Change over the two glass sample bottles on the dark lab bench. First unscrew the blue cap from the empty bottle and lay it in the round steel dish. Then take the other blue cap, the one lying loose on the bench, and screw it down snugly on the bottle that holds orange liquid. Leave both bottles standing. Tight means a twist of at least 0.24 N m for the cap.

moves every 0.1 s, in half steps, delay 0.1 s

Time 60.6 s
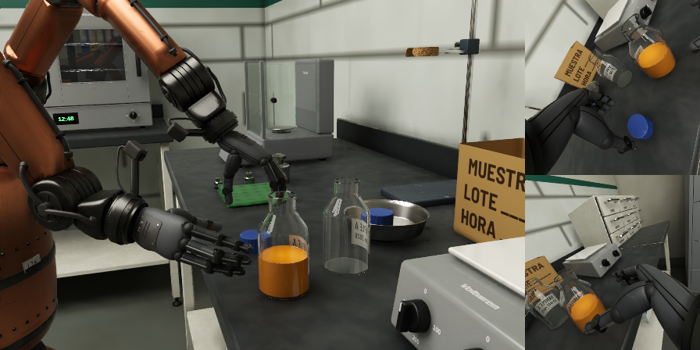C514 R488553391585535539542500409081t513489603i518589604m503590605r489590602e391481406 L494555436500600500403500523067t513500604i518421605m504421605r490421602e418462474

hold
hold
hold
hold
hold
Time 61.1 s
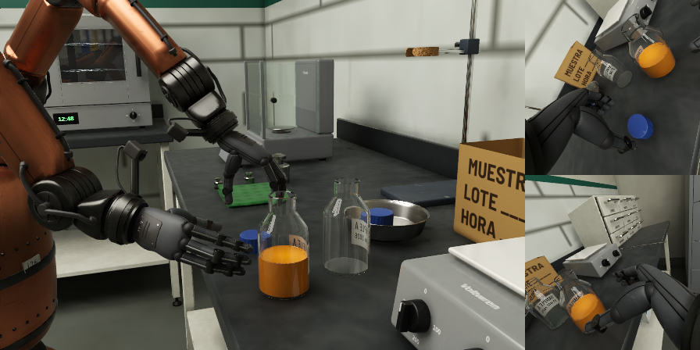C514 R488553391585535539542500409081t513489603i518589604m503590605r489590602e391481406 L494555436500600500403500523067t513500604i518421605m504421605r490421602e418462474

hold
hold
hold
hold
hold
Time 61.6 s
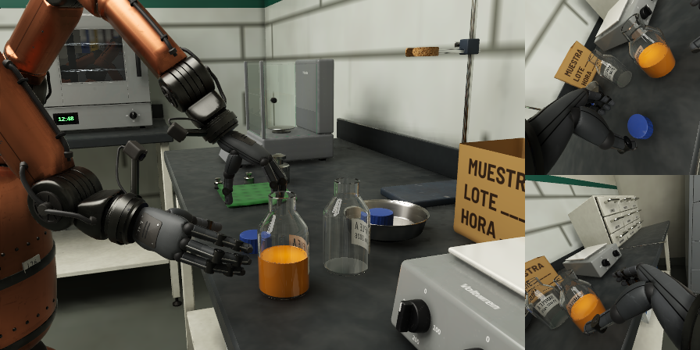C514 R488553391585535539542500409081t513489603i518589604m503590605r489590602e391481406 L494555436500600500403500523067t513500604i518421605m504421605r490421602e418462474

hold
hold
hold
hold
hold
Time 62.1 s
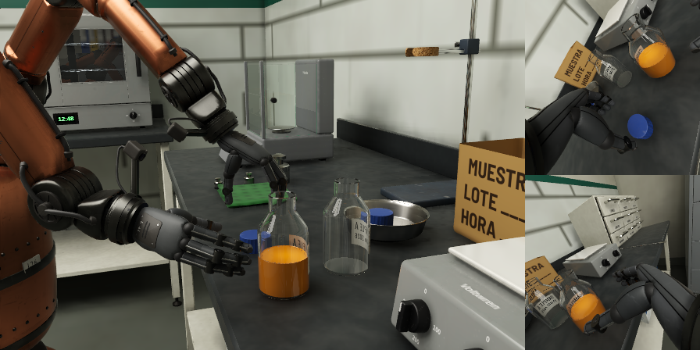C514 R488553391585535539542500409081t513489603i518589604m503590605r489590602e391481406 L494555436500600500403500523067t513500604i518421605m504421605r490421602e418462474

hold
hold
hold
hold
hold
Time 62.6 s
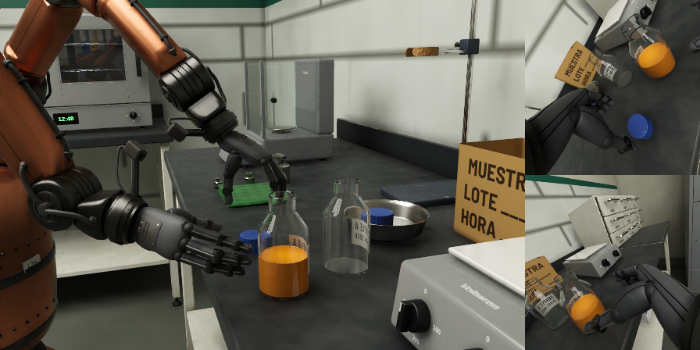C514 R488553391585535539542500409081t513489603i518589604m503590605r489590602e391481406 L494555436500600500403500523067t513500604i518421605m504421605r490421602e418462474

hold
hold
hold
hold
hold
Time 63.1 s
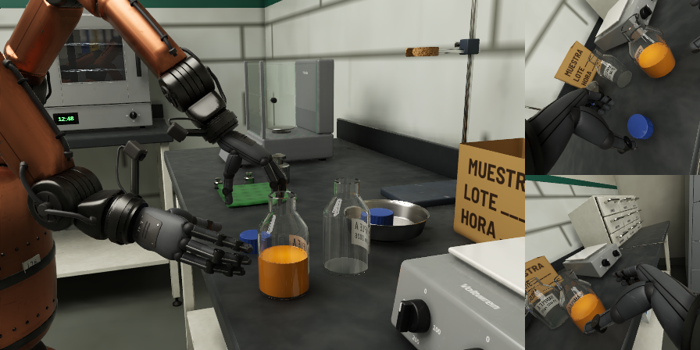C514 R488553391585535539542500409081t513489603i518589604m503590605r489590602e391481406 L494555436500600500403500523067t513500604i518421605m504421605r490421602e418462474

hold
hold
hold
hold
hold
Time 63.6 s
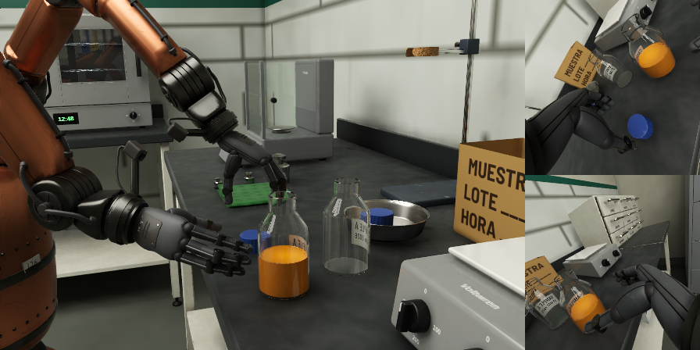C514 R488553391585535539542500409081t513489603i518589604m503590605r489590602e391481406 L494555436500600500403500523067t513500604i518421605m504421605r490421602e418462474

hold
hold
hold
hold
hold
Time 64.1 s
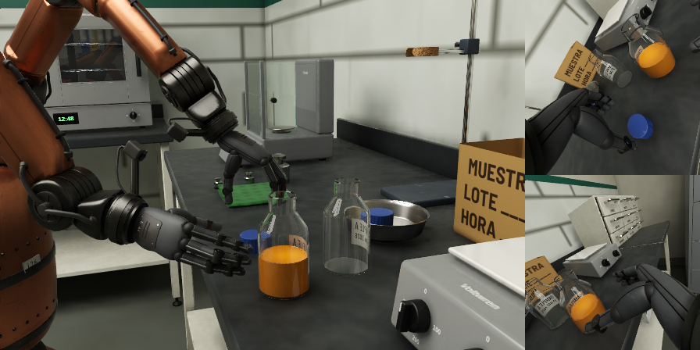C514 R488553391585535539542500409081t513489603i518589604m503590605r489590602e391481406 L494555436500600500403500523067t513500604i518421605m504421605r490421602e418462474

hold
hold
hold
hold
hold
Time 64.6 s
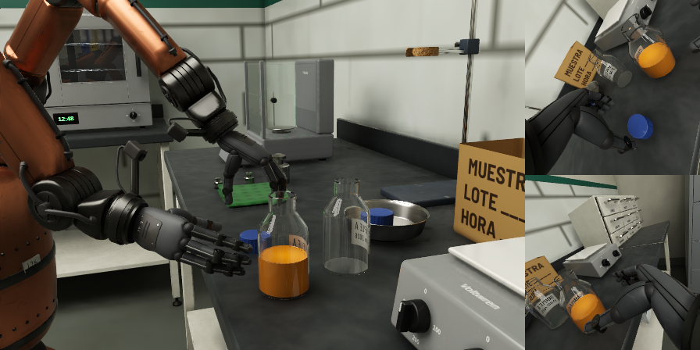C514 R488553391585535539542500409081t513489603i518589604m503590605r489590602e391481406 L494555436500600500403500523067t513500604i518421605m504421605r490421602e418462474

hold
hold
hold
hold
hold
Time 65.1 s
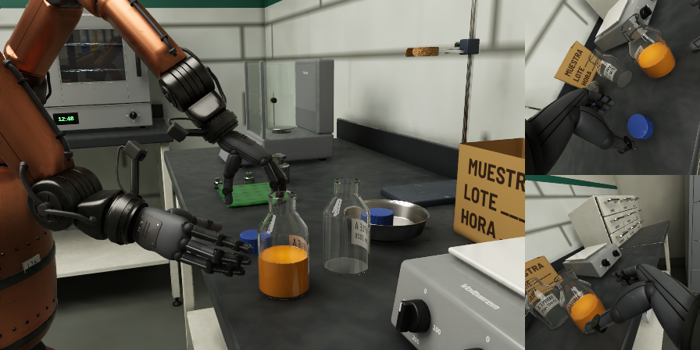C514 R488553391585535539542500409081t513489603i518589604m503590605r489590602e391481406 L494555436500600500403500523067t513500604i518421605m504421605r490421602e418462474

hold
hold
hold
hold
hold
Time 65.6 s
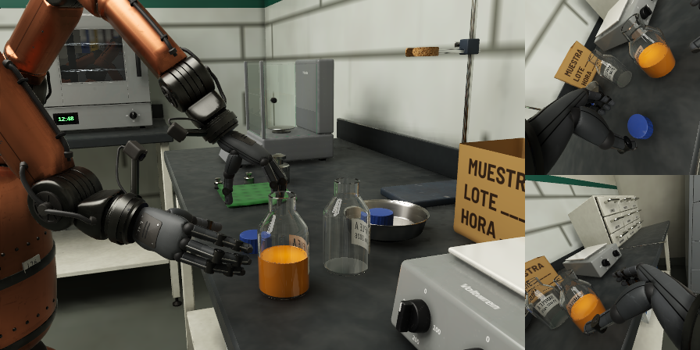C514 R488553391585535539542500409081t513489603i518589604m503590605r489590602e391481406 L494555436500600500403500523067t513500604i518421605m504421605r490421602e418462474

hold
hold
hold
hold
hold
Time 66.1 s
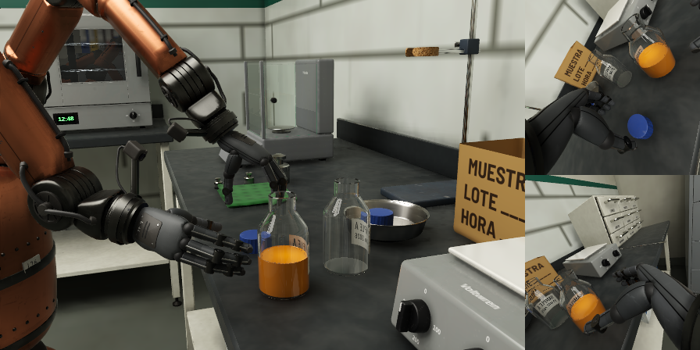C514 R488553391585535539542500409081t513489603i518589604m503590605r489590602e391481406 L494555436500600500403500523067t513500604i518421605m504421605r490421602e418462474

hold
hold
hold
hold
hold
